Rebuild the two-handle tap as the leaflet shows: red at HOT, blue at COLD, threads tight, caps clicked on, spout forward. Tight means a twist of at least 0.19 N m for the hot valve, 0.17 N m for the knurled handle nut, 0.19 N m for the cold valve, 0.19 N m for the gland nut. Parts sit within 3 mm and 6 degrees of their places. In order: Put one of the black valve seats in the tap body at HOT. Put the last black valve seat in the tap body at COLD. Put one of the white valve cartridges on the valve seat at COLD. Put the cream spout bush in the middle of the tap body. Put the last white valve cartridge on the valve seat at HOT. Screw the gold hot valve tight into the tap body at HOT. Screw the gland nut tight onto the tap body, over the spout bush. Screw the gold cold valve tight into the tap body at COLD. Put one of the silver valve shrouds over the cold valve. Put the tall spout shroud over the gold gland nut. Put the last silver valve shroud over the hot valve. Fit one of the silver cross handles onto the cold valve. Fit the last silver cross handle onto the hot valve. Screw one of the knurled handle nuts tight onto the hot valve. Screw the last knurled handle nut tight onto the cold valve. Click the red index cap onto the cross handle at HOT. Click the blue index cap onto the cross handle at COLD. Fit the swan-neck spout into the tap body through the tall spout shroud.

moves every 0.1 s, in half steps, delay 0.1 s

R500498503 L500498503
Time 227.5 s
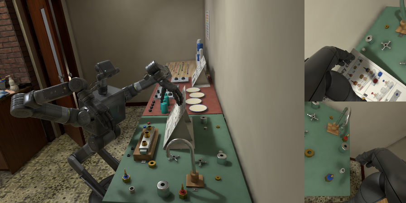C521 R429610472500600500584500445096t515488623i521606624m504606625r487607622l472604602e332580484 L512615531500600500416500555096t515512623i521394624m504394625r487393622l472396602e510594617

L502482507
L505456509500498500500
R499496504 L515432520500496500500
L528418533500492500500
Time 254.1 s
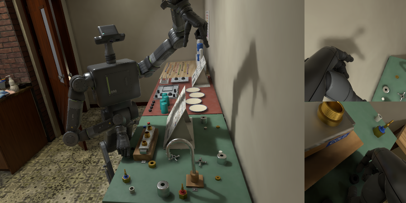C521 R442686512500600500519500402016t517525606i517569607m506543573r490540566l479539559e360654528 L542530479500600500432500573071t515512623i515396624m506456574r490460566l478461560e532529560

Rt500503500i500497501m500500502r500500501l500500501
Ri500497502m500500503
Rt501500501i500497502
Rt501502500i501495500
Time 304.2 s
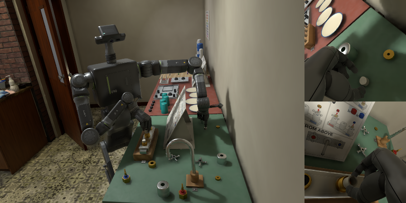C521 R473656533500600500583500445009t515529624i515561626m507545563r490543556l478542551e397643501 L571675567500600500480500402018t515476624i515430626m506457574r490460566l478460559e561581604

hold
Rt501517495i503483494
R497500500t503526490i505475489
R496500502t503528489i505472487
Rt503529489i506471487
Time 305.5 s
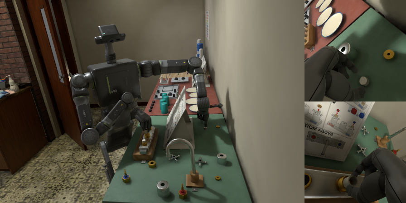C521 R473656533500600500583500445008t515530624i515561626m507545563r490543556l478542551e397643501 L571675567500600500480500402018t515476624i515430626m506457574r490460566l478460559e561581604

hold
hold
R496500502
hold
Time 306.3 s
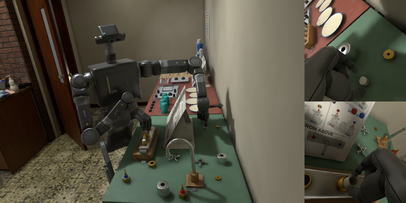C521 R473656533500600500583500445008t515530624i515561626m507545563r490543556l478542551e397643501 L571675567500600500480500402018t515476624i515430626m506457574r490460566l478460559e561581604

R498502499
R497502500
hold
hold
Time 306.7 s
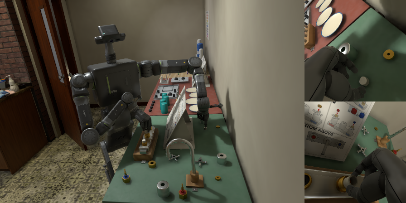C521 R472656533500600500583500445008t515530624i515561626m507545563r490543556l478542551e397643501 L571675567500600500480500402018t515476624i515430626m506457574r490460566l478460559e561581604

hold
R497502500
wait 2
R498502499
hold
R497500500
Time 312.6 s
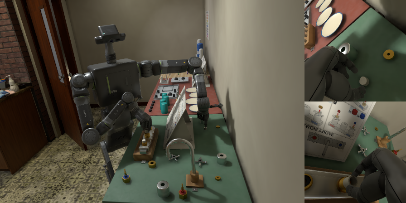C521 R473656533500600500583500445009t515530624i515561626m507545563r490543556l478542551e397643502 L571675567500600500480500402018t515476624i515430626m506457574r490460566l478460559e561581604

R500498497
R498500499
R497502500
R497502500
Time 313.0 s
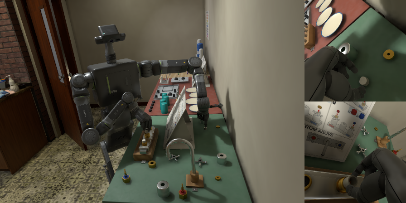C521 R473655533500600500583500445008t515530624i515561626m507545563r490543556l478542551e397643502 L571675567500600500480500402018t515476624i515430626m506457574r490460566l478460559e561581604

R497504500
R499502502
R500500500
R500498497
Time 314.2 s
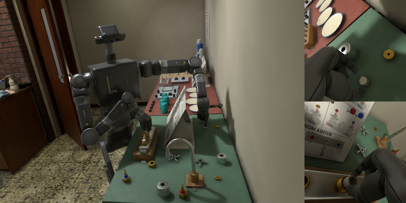C521 R473655532500600500583500445008t515530624i515561626m507545563r490543556l478542551e397643501 L571675567500600500480500402018t515476624i515430626m506457574r490460566l478460559e561581604

R499504502
R499502502
R496498502
R494498501
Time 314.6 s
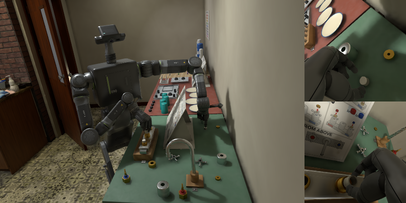C521 R473656532500600500583500445008t515530624i515561626m507545563r490543556l478542551e397643501 L571675567500600500480500402018t515476624i515430626m506457574r490460566l478460559e561581604

hold
R496496499
R496498499
R496500499
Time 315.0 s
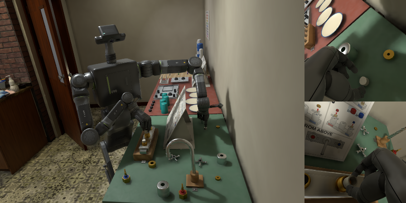C521 R472655532500600500583500445008t515530624i515561626m507545563r490543556l478542551e396643501 L571675567500600500480500402018t515476624i515430626m506457574r490460566l478460559e561581604

R497502500
R497502500
R498504499
hold
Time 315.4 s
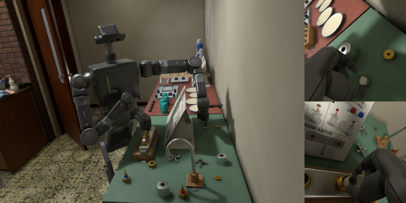C521 R472656532500600500583500445008t515530624i515561626m507545563r490543556l478542551e396643502 L571675567500600500480500402018t515476624i515430626m506457574r490460566l478460559e561581604

R498502499
R497498500
R496498499
hold
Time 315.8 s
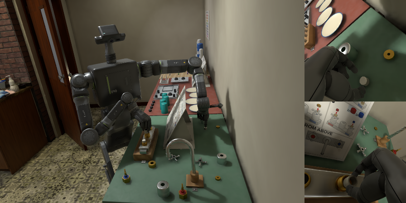C521 R472655532500600500583500445008t515530624i515561626m507545563r490543556l478542551e396643502 L571675567500600500480500402018t515476624i515430626m506457574r490460566l478460559e561581604

R496496502
hold
R497500503
R499502502
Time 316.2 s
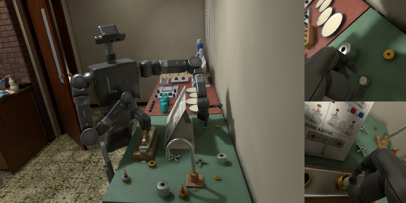C521 R472655533500600500583500445008t515530624i515561626m507545563r490543556l478542551e396643502 L571675567500600500480500402018t515476624i515430626m506457574r490460566l478460559e561581604

R498502499
R498504499
hold
R500502497
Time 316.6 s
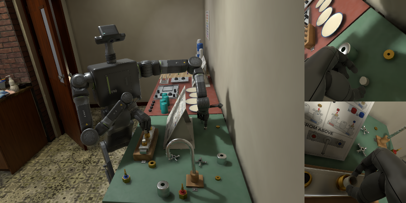C521 R472656533500600500583500445008t515530624i515561626m507545563r490543556l478542551e396643502 L571675567500600500480500402018t515476624i515430626m506457574r490460566l478460559e561581604

R498500499
R499498502
hold
R499496502
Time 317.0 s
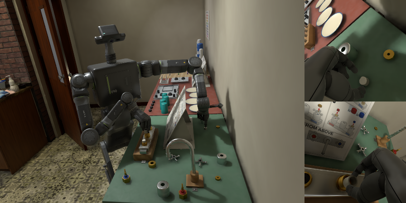C521 R472656533500600500583500445008t515530624i515561626m507545563r490543556l478542551e396644502 L571675567500600500480500402018t515476624i515430626m506457574r490460566l478460559e561581604

R499496502
R499498502
R500502500
R498502499
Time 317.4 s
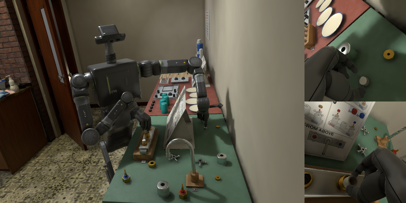C521 R472655533500600500583500445008t515530624i515561626m507545563r490543556l478542551e397644502 L571675567500600500480500402018t515476624i515430626m506457574r490460566l478460559e561581604

R498502499
R497504500
R496502499
hold
R500500500
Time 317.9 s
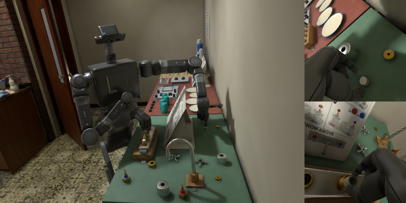C521 R472656533500600500583500445008t515530624i515561626m507545563r490543556l478542551e396644502 L571675567500600500480500402018t515476624i515430626m506457574r490460566l478460559e561581604

R502498501
R500498500
R500496500
R503498500
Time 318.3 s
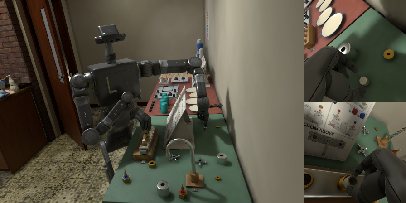C521 R472655533500600500583500445008t515530624i515561626m507545563r490543556l478542551e397644502 L571675567500600500480500402018t515476624i515430626m506457574r490460566l478460559e561581604

hold
R498502499
hold
R497502500
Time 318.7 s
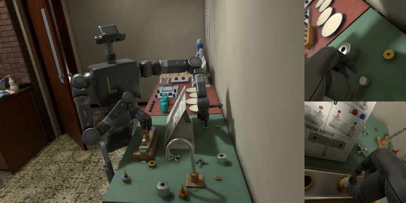C521 R473656533500600500583500445008t515530624i515561626m507545563r490543556l478542551e397644503 L571675567500600500480500402018t515476624i515430626m506457574r490460566l478460559e561581604

R497504500
R496502499
hold
R497500500
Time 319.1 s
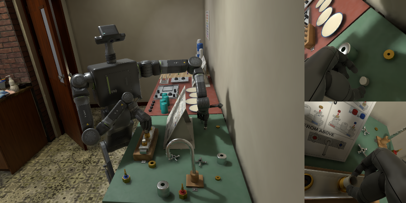C521 R473656533500600500583500445008t515530624i515561626m507545563r490543556l478542551e397644503 L571675567500600500480500402018t515476624i515430626m506457574r490460566l478460559e561581604

R498498499
R498500499
hold
R497502500
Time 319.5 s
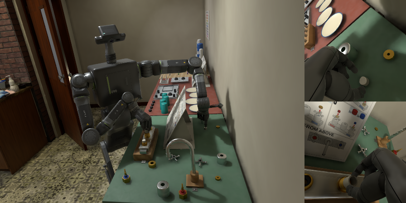C521 R473656533500600500583500445008t515530624i515561626m507545563r490543556l478542551e397644503 L571675567500600500480500402018t515476624i515430626m506457574r490460566l478460559e561581604

R498504499
hold
R500500500
R500500497
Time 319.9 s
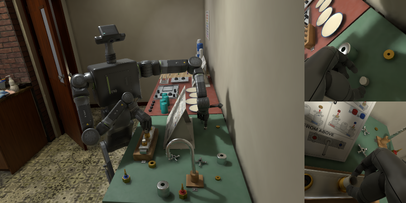C521 R473656533500600500583500445008t515530624i515561626m507545563r490543556l478542551e397644503 L571675567500600500480500402018t515476624i515430626m506457574r490460566l478460559e561581604

hold
Rt504529489i505472488
R498500499
hold
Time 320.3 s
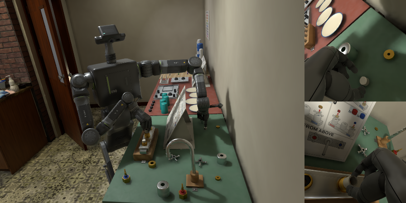C521 R473656533500600500583500445008t515530624i516561626m507545563r490543556l478542551e397644503 L571675567500600500480500402018t515476624i515430626m506457574r490460566l478460559e561581604

R500500497
R503498497
R504498495
R503498497
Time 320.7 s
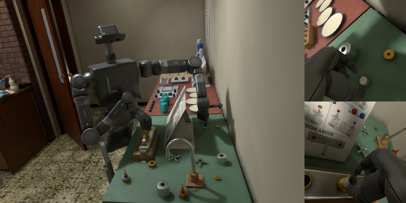C521 R473656533500600500583500445009t515529624i517561626m507545563r490543556l478542551e397644502 L571675567500600500480500402018t515476624i515430626m506457574r490460566l478460559e561581604

R501496496
R500496497
R498500499t505529488
hold
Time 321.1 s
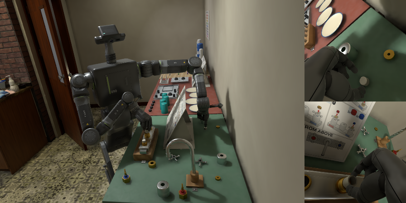C521 R473655533500600500583500445008t515530624i517561626m507545563r490543556l478542551e397644502 L571675567500600500480500402018t515476624i515430626m506457574r490460566l478460559e561581604

R496502499
hold
R498502499
hold
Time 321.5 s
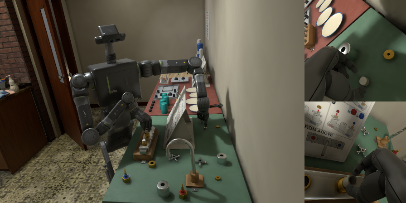C521 R473655533500600500583500445008t516530624i517562626m507545563r490543556l478542551e397644502 L571675567500600500480500402018t515476624i515430626m506457574r490460566l478460559e561581604

R498500499
R498498496
R497498495
R495498496
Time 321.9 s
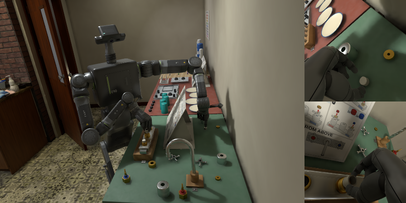C521 R473655532500600500583500445008t516530624i517562626m507545563r490543556l478542551e397644502 L571675567500600500480500402018t515476624i515430626m506457574r490460566l478460559e561581604

R496496499
R496498499
R498500499
R498502499
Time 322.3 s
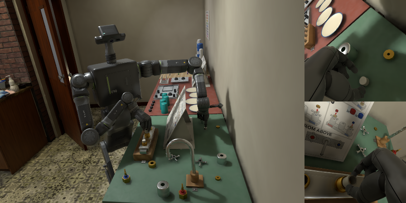C521 R473655532500600500583500445008t517530624i517562626m507545563r490543556l478542551e396643502 L571675567500600500480500402018t515476624i515430626m506457574r490460566l478460559e561581604

R498502499
R497504500
hold
hold
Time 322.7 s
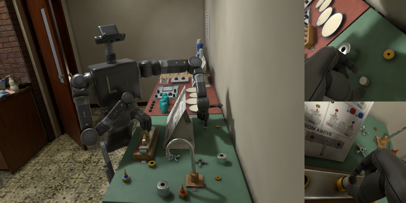C521 R473656532500600500583500445008t517530624i517562626m507545563r490543556l478542551e396644502 L571675567500600500480500402018t515476624i515430626m506457574r490460566l478460559e561581604

R498496499
R498492499
R498490499
R497488500
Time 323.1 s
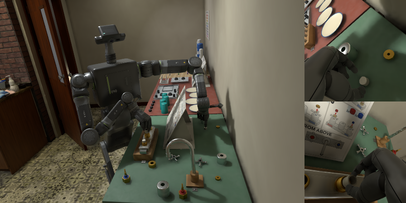C521 R473655532500600500583500445008t517530624i517562626m507545563r490543556l478542551e396643502 L571675567500600500480500402018t515476624i515430626m506457574r490460566l478460559e561581604

hold
hold
R498498499
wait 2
R498502499
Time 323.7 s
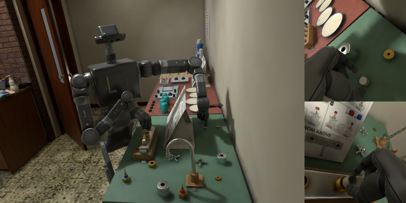C521 R472654532500600500583500445008t517530624i517562626m507545563r490543556l478542551e397643502 L571675567500600500480500402018t515476624i515430626m506457574r490460566l478460559e561581604

R498504499
hold
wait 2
R497500500
R497502500
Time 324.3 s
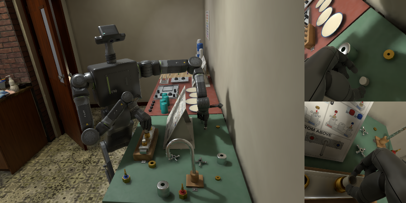C521 R473654532500600500583500445008t517530624i517562626m507545563r490543556l478542551e397643502 L571675567500600500480500402018t515476624i515430626m506457574r490460566l478460559e561581604

R497504500
R498506499
R498508499
R497508500
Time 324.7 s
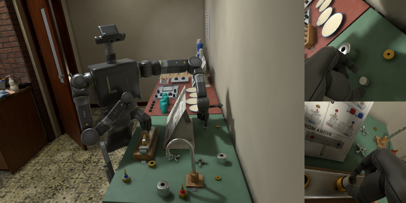C521 R472655532500600500583500445008t517530624i517562626m507545563r490543556l478542551e396644502 L571675567500600500480500402018t515476624i515430626m506457574r490460566l478460559e561581604

R497498500
hold
hold
hold
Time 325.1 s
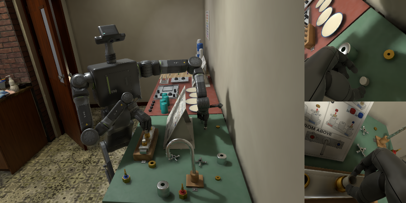C521 R472655532500600500583500445008t517530624i517562626m507545563r490543556l478542551e396644502 L571675567500600500480500402018t515476624i515430626m506457574r490460566l478460559e561581604

hold
hold
hold
R498502499
R498506499
